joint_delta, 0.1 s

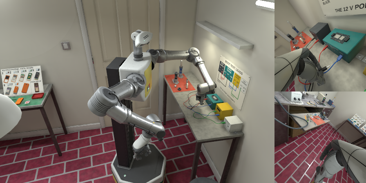R joints 52 118 -90 136 -102 77 -4, 205 -499 980, 14 8 -99, -77 -61 -16, 11, tips 17 31 122, 18 70 124, 7 47 80, -11 43 71. L joints 72 51 -95 96 -110 90 -15, 533 266 863, 7 -11 -99, 17 -98 12, 0, tips 19 -44 122, 19 -63 123, 7 -49 68, -11 -46 60. Torso joints 791. Base. Camera 417 -1202 1894, -26 81 -53, 96 27 -5

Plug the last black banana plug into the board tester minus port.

R500500500500500500500501t500500500i500500500m500500500r500500500 L469533516461540485524500t502481491i504518490m500500500r500500500 B500500500
